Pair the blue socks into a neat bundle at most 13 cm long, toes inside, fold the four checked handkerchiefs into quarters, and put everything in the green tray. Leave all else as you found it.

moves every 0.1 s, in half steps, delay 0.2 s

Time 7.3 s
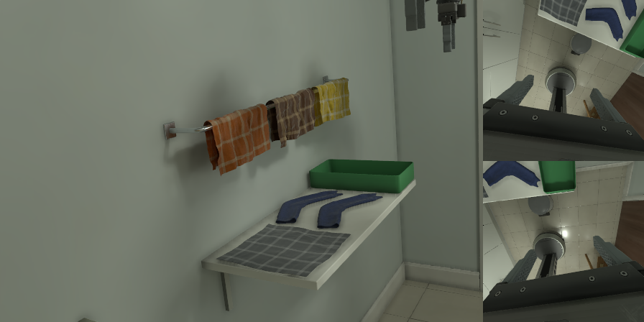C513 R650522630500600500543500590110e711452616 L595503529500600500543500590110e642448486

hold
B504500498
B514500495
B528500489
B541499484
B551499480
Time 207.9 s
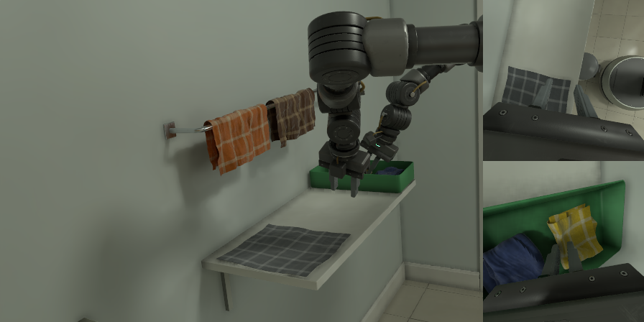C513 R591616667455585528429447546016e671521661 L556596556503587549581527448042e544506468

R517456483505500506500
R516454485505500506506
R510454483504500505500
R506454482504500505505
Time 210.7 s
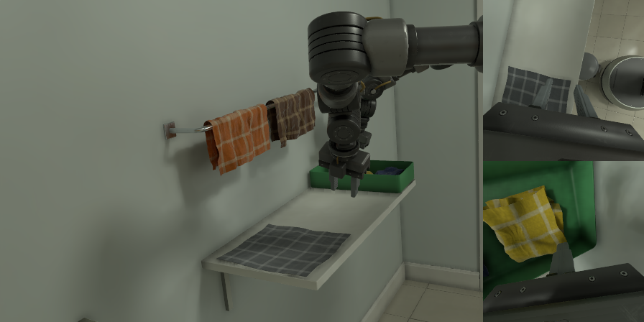C513 R578613689472592528422462550000e650521649 L556596556503587549581527448042e544506468

R498526506
R500516503
R500508500
R499508502
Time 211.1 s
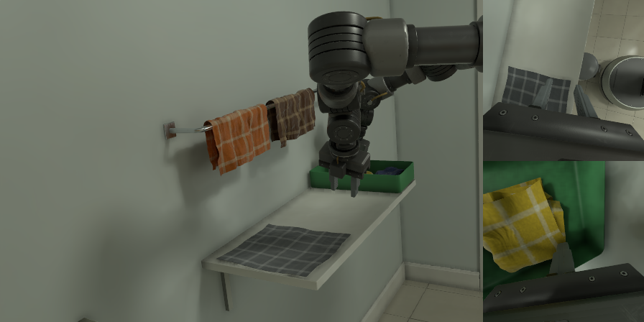C513 R577620691472592528422462550000e646530644 L556596556503587549581527448042e544506468

R499512502
R499516502
R499514502
R500510500
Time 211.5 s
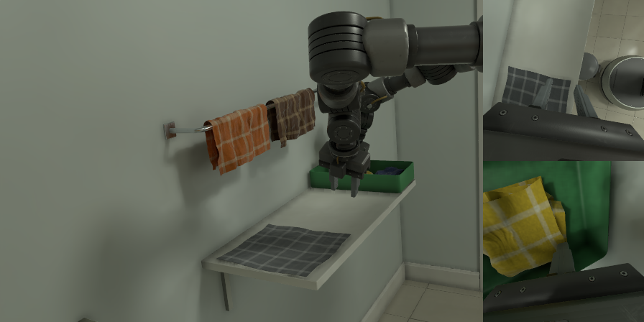C513 R577622691472592528422461550000e645532642 L556596556503587549581527448042e544506468

R500506500
hold
R500502500
hold
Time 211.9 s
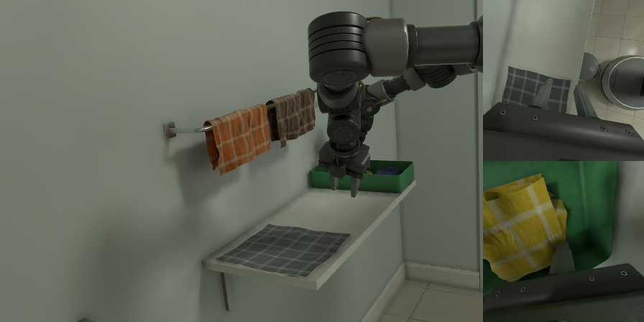C513 R577624691472592528422461550000e644534641 L556595556503587549581527448042e544506468

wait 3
R500502500
hold
hold
R503496500
R504488498500500500510
R506478495500500503506 L499496502499500502500
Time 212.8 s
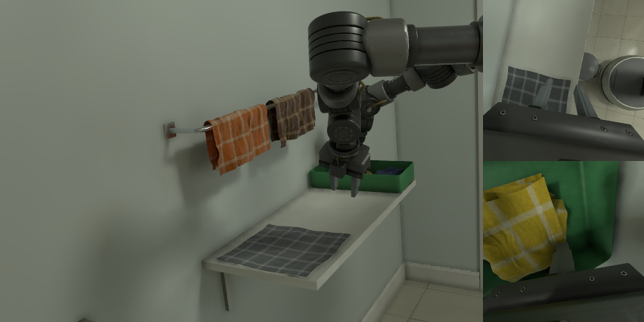C513 R577624691472592528422461550000e644534641 L556596556503587549581527448042e544506468

R508468489500498507508 L499492502499500504500
R513452482502498511500e555442557 L498486503500498507500
R516438475502498514510e566434558 L498482506499498509500
R520426465504498515500e572432555 L496474509499498512500
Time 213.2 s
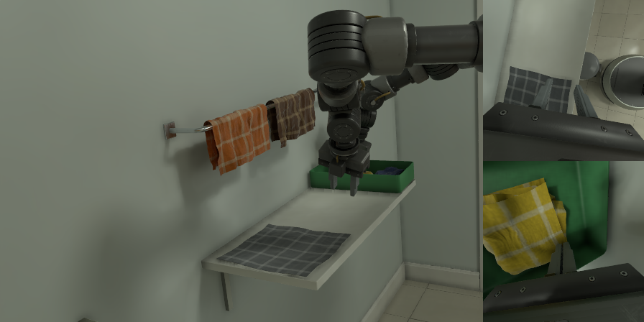C513 R578619690469591528423459549005e649529647 L555595557501588548581528448042e544505469

R522422459504496515504e570438546 L493468510498496513503e501486508
R523422452504496515500e565442537 L491460513498496516500e506462522
R524426446503498512506 L491454516500496517500e510448530
R524428440505498511500 L491446519500494520500e514444535
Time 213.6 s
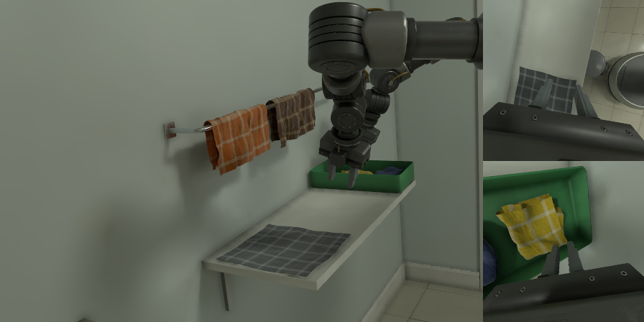C513 R583602681458585531428448546016e666512660 L554588559491588547579535450045e545500472

R523428438505498511504 L490442520499494519500e515450533
R519430437505498511500 L489438522499494519500e519446536
R512430439505498511505 L489436522499494519500e521444535
R502428442503498510500 L488434523500496520500e524444535
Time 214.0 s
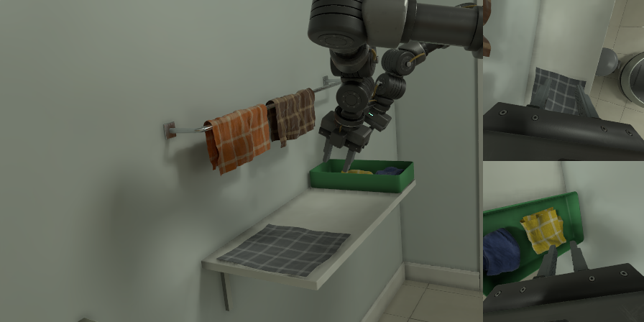C513 R587589670452581533432441544026e673505662 L552578562480586546576544452045e547491477

R496428448503500510503 L485436524499496519500
R486424451502500507500 L485434524498494516500
R484424451504500505503 L486434522499494514500
R479422450 L484430523499494514500
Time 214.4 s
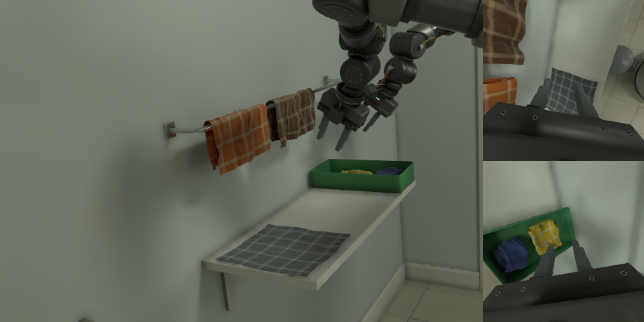C513 R587572658445576535436435541034e675494661 L549563568465583545571554455045e553478486

R478420449502500504503e470440466 L482428524499494514500
R474420447502500504500 L481428526501494513500
R474422447504500505503 L481432526501494513500e534456525
R472426447 L478438526498494513500
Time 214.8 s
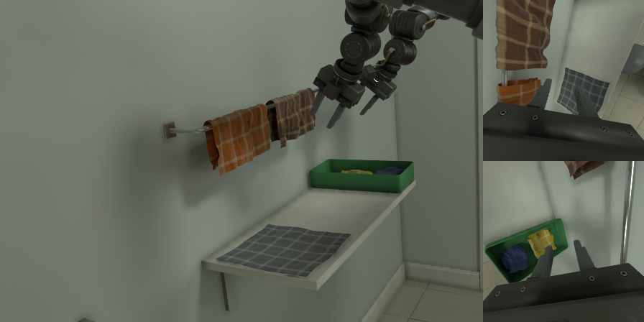C513 R583558649443574536438433540040e671486657 L546550572457579543567560457045e558471489

R470434449503500502500 L476446527498494513500
R464440451503500502500 L472456529499494512500
R454446454 L467462528500496510500
R439450461 L462468529501496508500
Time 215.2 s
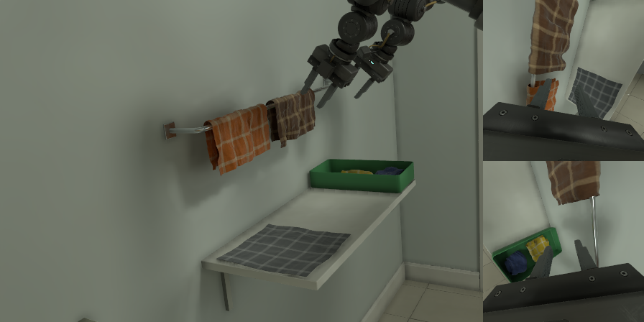C513 R576542637441571538440430538043e662473646 L541537578447575540563566459045e565462495

R429456468499500502503 L459472529500496507500
R426464476e455486450 L460480531500496507500
R433472483 L464484529
R449478488 L475490521500498503500
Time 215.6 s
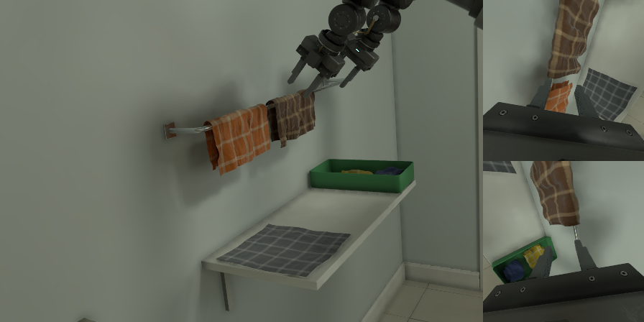C513 R563533630441571538440430539046e653469636 L533531584442572538561569461045e567462500

R467486491 L483492513500498503500
R484494495 L492498507
hold
hold
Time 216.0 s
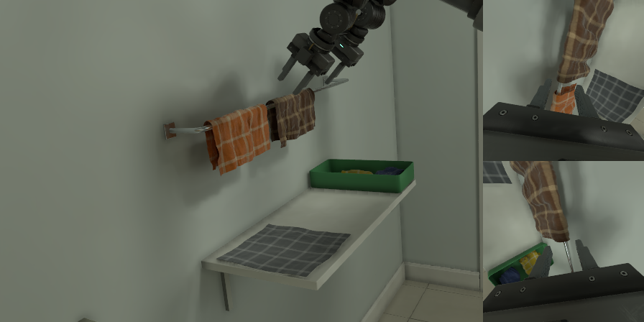C513 R555530628441571538440430539046e648469631 L529530588441571538560570462045e568463503

hold
R500500500
R496502499 L498502499
R491510499503500500500 L496508499
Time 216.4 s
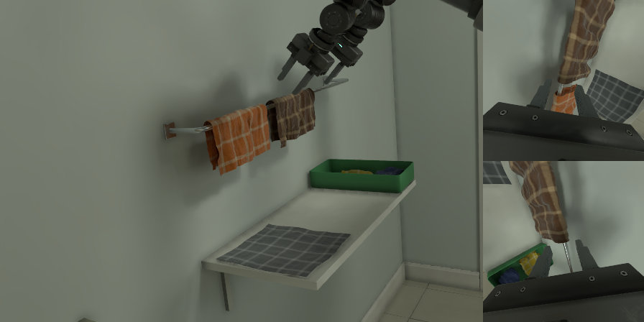C513 R555530628440571538440430539046e648469631 L529530588441571538560570462045e568464503

R484518501 L489516505500502503500e496506505
R479524509 L482524511e496512509
R475528514500500500497 L475528517500500500500
R474530518500500500497 L474530518
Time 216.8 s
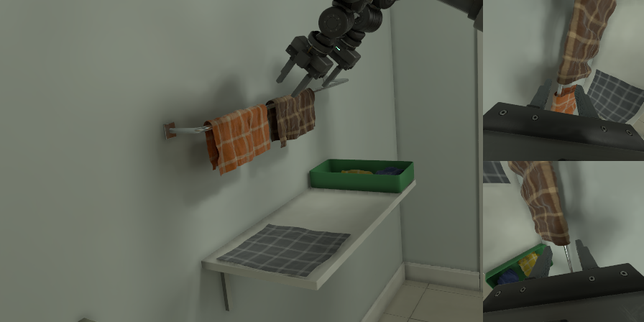C513 R552533629441571538440429538046e645471630 L527533589440570538559571461045e567465504

R474528518 L475530517
R477524515500500500497 L475528514
R483516510 L478526514
R488510506500500500497 L482520511
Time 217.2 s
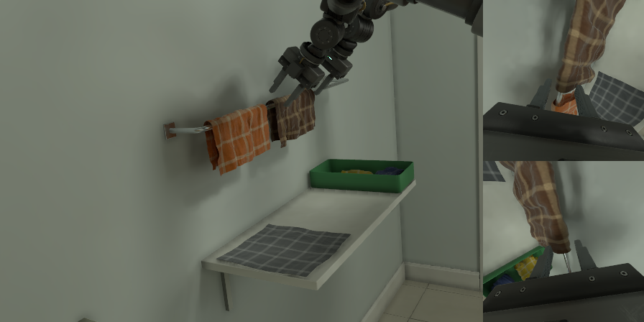C513 R547538632441571538440429538040e643475630 L522538592440571538559571461045e566469507

R492506504 L489516509500500500497
R495502504500500500497 L494510505
L496506502502500501496
R500498500500500500497
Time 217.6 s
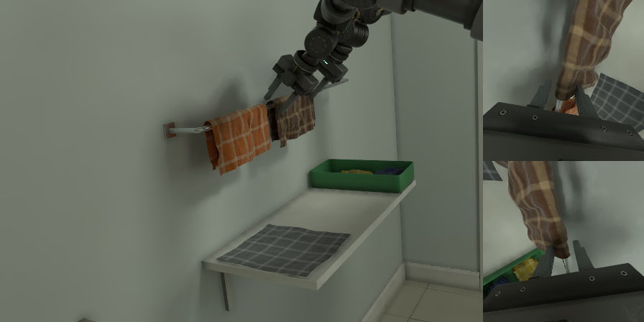C513 R545540634441571538440430538034e641478629 L518543594441571538559571461043e565474510

L498500499500500500497
R500498500502500501497
L500500500500500500497
R500500500499500502497
